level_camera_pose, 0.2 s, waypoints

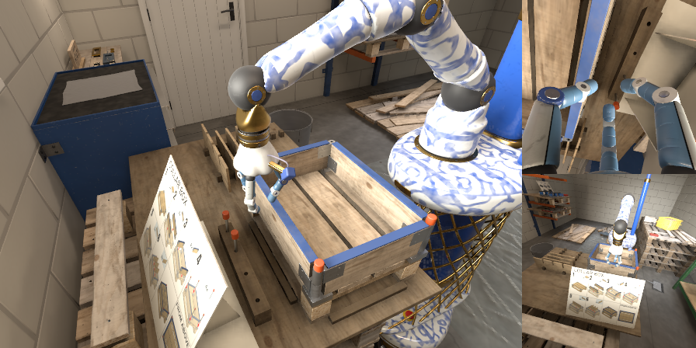R -22 439 490, 2 100 0, -98 2 -21, 36, tips 0 -26 147, 23 13 147, -23 13 147. Base. Camera 823, -3 60 80, 100 4 0
R494610372502600500402502479036t500500500i500500500m500500500 B500500500

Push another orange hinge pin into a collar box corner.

R483619373500600499401500485036
